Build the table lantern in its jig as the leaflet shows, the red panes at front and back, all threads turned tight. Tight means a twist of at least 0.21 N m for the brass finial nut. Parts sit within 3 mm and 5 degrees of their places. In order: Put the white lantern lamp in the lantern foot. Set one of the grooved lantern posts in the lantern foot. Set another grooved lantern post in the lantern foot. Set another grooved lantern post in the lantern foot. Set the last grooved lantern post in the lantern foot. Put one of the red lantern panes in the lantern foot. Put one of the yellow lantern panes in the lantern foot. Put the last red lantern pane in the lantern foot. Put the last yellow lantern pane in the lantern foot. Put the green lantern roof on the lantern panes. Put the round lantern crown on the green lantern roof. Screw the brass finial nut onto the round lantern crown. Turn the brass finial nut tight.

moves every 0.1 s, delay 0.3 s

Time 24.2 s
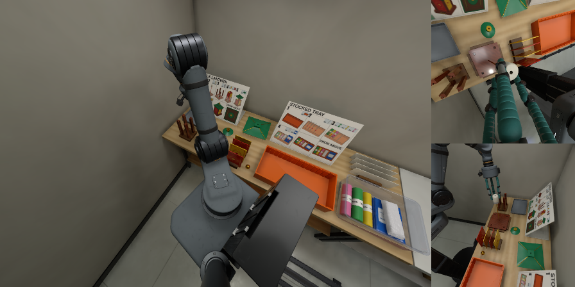C556 R488644399538592499592462497048e481547353

hold
hold
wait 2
R500510500
R500523500
R500535500
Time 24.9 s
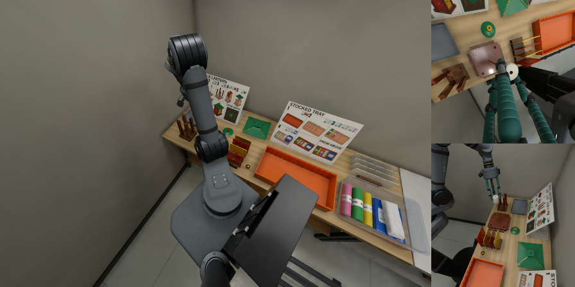C556 R488645399538593499592462497048e481547353

R500542500
R500546500
R500547500501500501500
R500548500
R500548500
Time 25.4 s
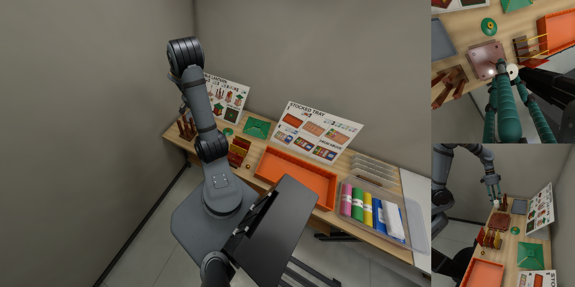C556 R488662399539592499592461497048e477554363

R500547500
R500546500
R499541500
R499534500
R500523500
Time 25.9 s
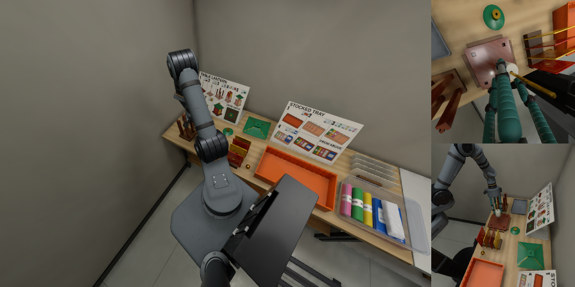C556 R488688399538592499592462497048e471569376

R500515500
R500510500
R500508501
R500505501
hold
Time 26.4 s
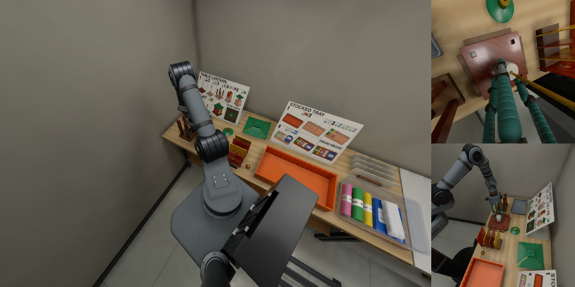C556 R488702399538593499593462497048e468579381

hold
hold
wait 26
R500502500500500500517
hold
hold
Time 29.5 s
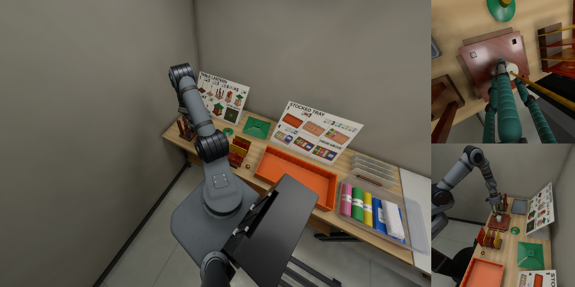C556 R488704399538592499592462497048e468580382

hold
hold
hold
R497495500
R493485500
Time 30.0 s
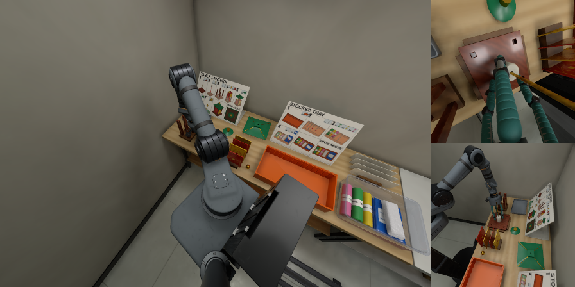C556 R488704399538592499592462497065e468580382

R487472500
R482460500
R479454500498495502479
R479455500494485506500
R478457503491475509500
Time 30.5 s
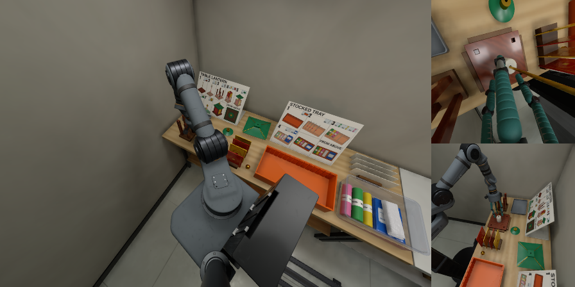C556 R483693399538593500593462497065e467572376

R475460510489466512500
R471467520489460514500
R468479531491458515500
R469490537494461514500
R474497535497466512500
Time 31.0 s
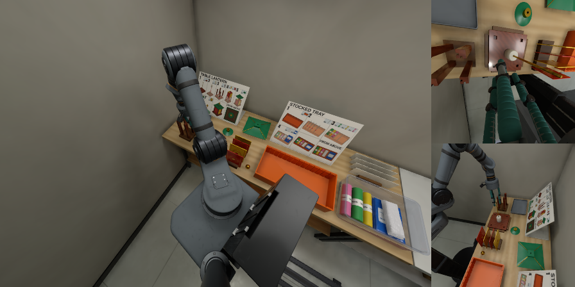C556 R470671404520598500586482547044e473557366

R480502528499474510500
R487508518500484506500
R493510511500493503500
hold
R500502502501500501500
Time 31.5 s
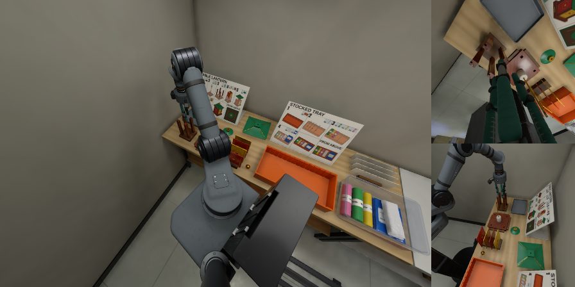C556 R457669419501600500551500586044e476564373

R501500500
hold
R501503500
R502509500
R503515499
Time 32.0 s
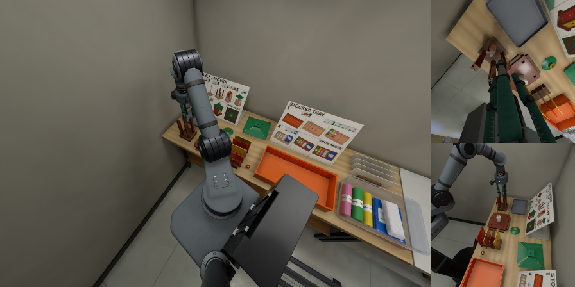C556 R457671420500600500549500587044e476565374

R502519499
R501519500
R501516500
R500511501500501500468
R500505500
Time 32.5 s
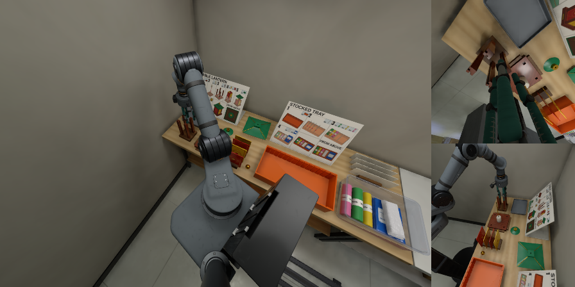C556 R458679420500600500549500587044e476569377

R500501500
hold
R500500500
hold
hold
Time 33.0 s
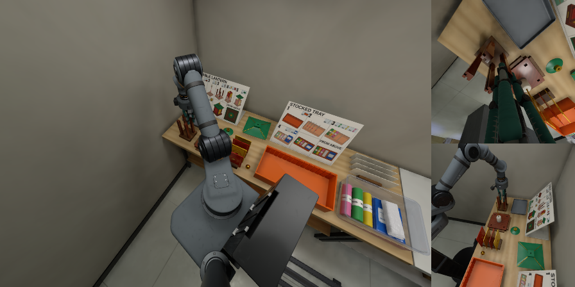C556 R458682420500600500550500587022e475570378

hold
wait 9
R500489500
R503477500
R516471498
R531473497
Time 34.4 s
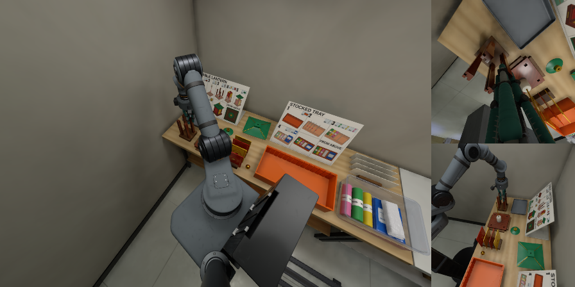C556 R458681420500600500550500587021e476569377

R544482497
R551492496
R553497495
R553497494500499499500
R552496491
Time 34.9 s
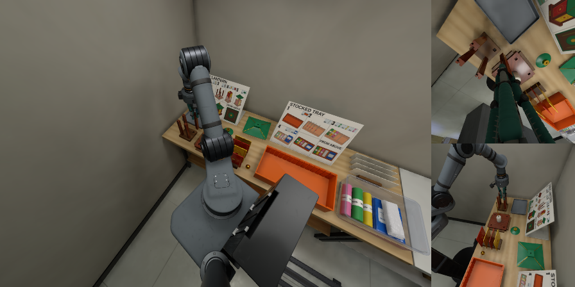C556 R472669419499600500550500587021e488560373

R550496486
R542498477e530489486
R531502471
R517509477
R506514489
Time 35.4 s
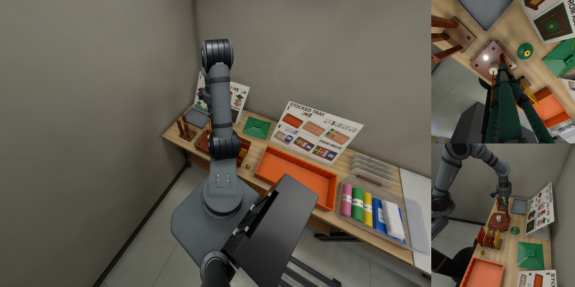C556 R500667413500600501549499587021e506554367

R501511497
R500504500
hold
hold
hold
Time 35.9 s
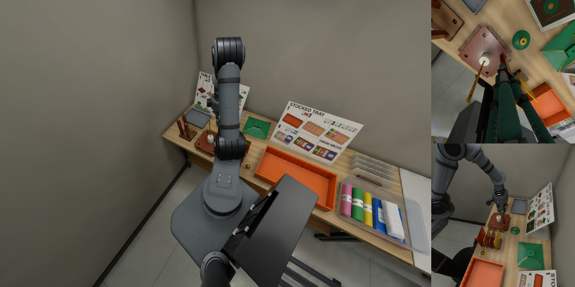C556 R506672405500600500549500587021e509553366

hold
hold
hold
hold
hold
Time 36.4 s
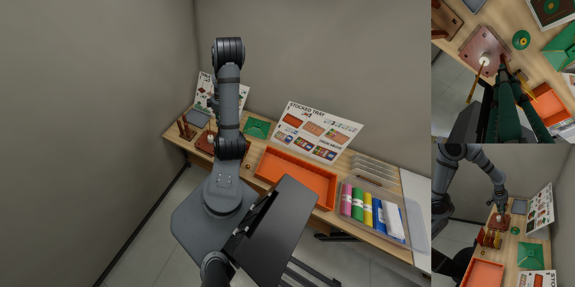C556 R506672405500600500549500587021e509553366

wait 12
R506502496
R511504492499500500500
R511505493
R508506495500501500500
R503507498
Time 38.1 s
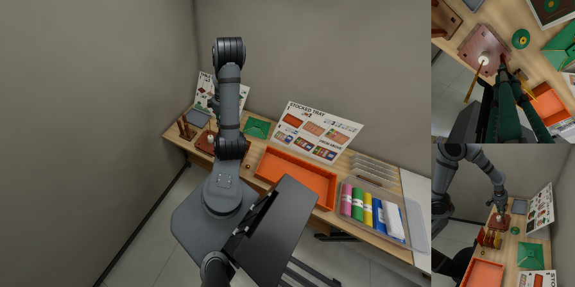C556 R509672403500600500549500587021e511553366

R501507500
R500506500
R500506500
R500506499
R500507500
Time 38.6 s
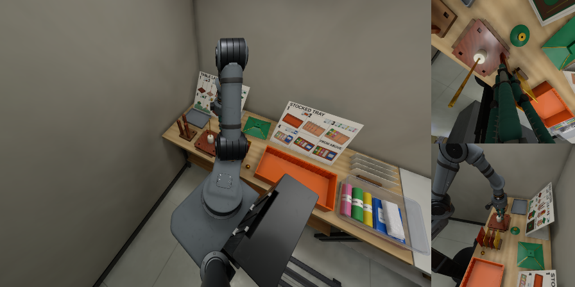C556 R511676402500600500550500587021e512554368

R500508500
R500509500
R500506500
hold
hold
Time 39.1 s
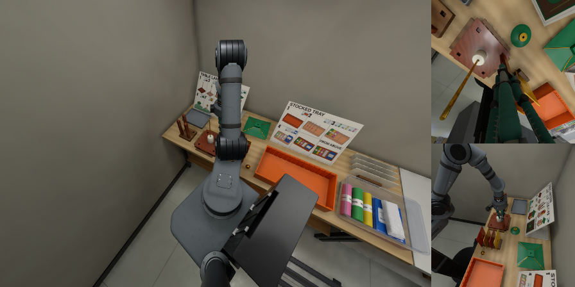C556 R511680402500600500550500587021e512557370

R500502500499500500500
hold
hold
hold
hold
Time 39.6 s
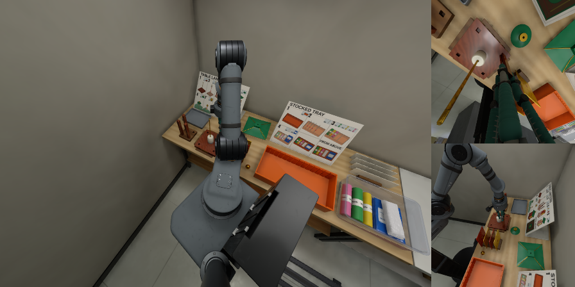C556 R511680402500600500550500587021e512557371

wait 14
R500502500500500500521
hold
hold
hold
hold
hold
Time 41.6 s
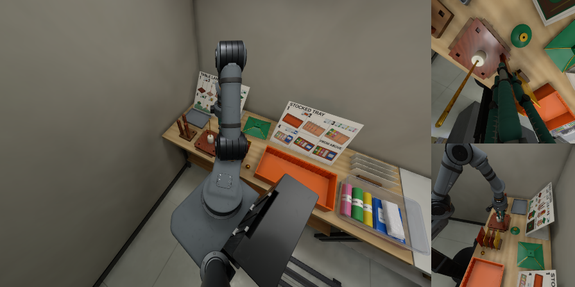C556 R511681402500600500550500587036e512557371

R500493500
R500481500
R495473505
R487470516
R475476526499500500503
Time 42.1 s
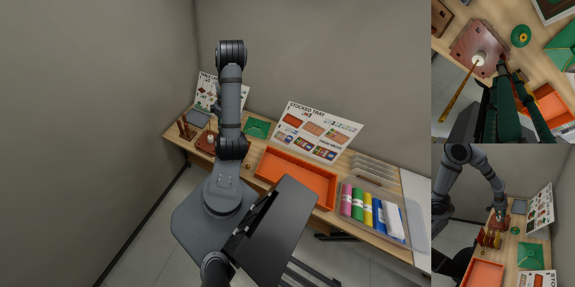C556 R511677402500600500550500587042e512555368

R464488532499500500503
R454496525
R448497510
R445496496501499500500
R444497490
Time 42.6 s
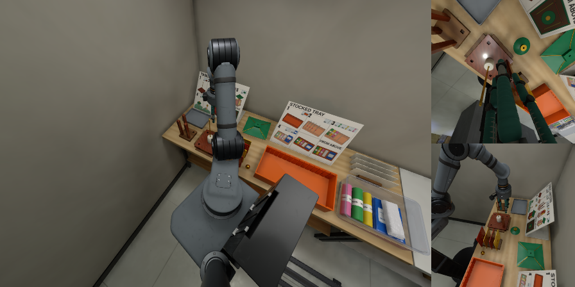C556 R496667414500600499550501587045e502556369

R445497488
R446497489
R447499489500500501500
R451504489
R463510492
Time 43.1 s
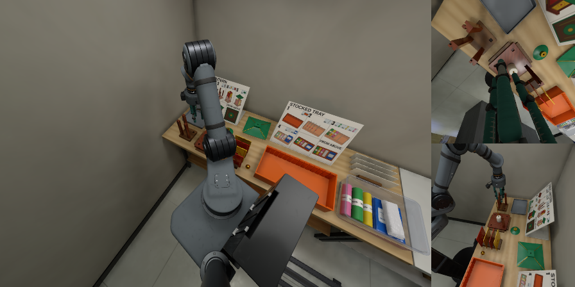C556 R466665410501600500549500587045e484556366

R480516496
R493515499
hold
hold
R500500499
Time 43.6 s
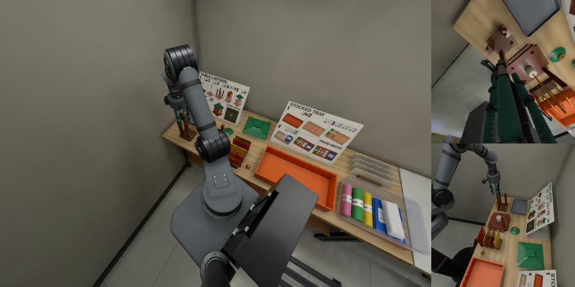C556 R450671407500600500549500587045e472560367

hold
hold
R500511500
R500522500500501500500
R500525500
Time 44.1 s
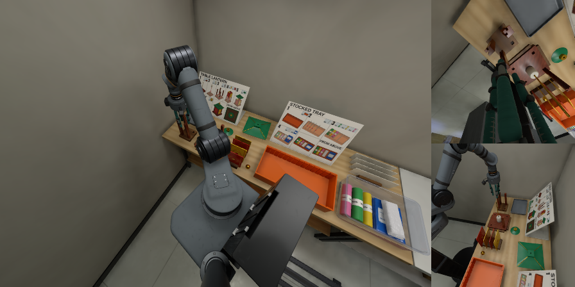C556 R450671407500600500549500587045e472560367

R500521501500500500467
R500513500
hold
hold
R500500500
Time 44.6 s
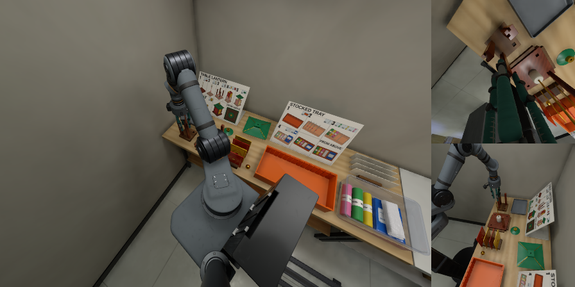C556 R450682407500600499550500587042e470565371

hold
hold
hold
hold
hold
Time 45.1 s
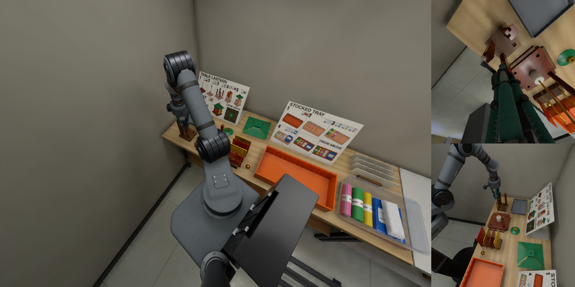C556 R450682407500600500550500587021e470565371

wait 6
R500490500
R501478499500501500500
R507469495500505500500
R515467490500511500500
R527475485500523500500
R537487479499534500500
R542496476499540500500
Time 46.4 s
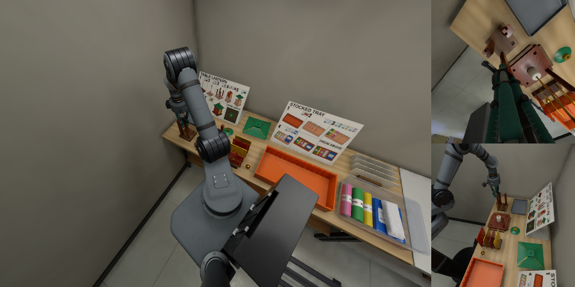C556 R452672405500600500554500584021e475557365

R543499475499541499500
R543500475499541499500
R543500475499541499500
R544500477499540500500
R543500481499538500500
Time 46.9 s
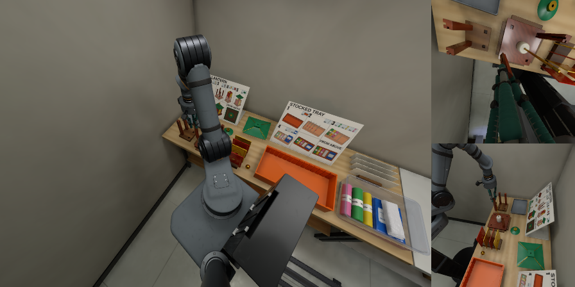C556 R472666393500600501595500533021e487547356

R537504489499533499500
R529508496499527499500
R517512500499519499500
R507513500500512499500
R501508500
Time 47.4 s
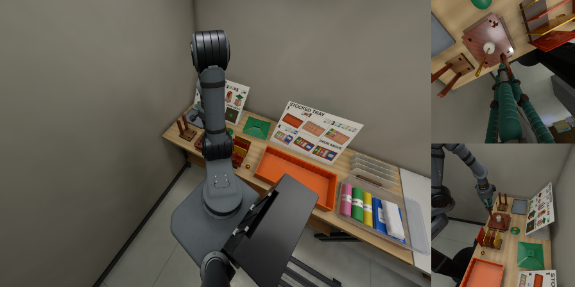C556 R494667384499600500593500464021e498545352

hold
R500500500500500500500
hold
hold
hold
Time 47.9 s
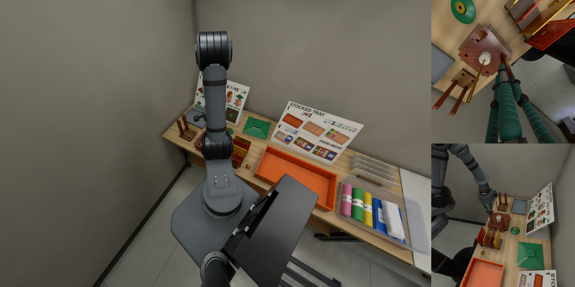C556 R497672384500600500587500451021e499546355

hold
hold
hold
hold
hold
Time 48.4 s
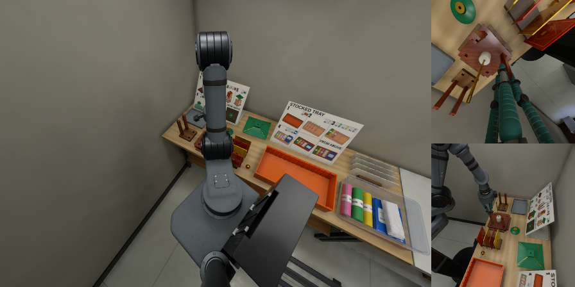C556 R497672384500600500587500450021e499546355

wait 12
R497502494
R494504489
R494506489500501500500
R496506493
R498506497
R500506499
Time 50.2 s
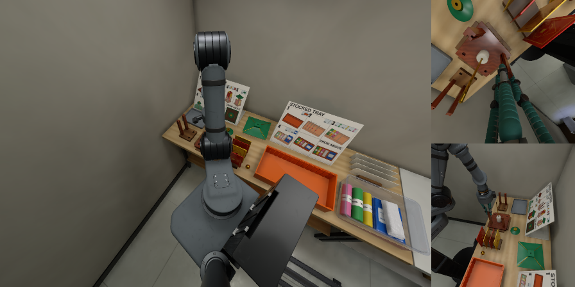C556 R495673380500600500587500450021e497546355

R500506499
R500506500
R500506500
R500507500
R500508500
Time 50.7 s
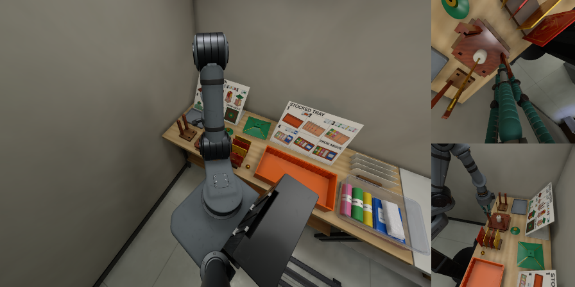C556 R495677379500600499586500450021e496548358

R500508500
R500506500
hold
hold
hold
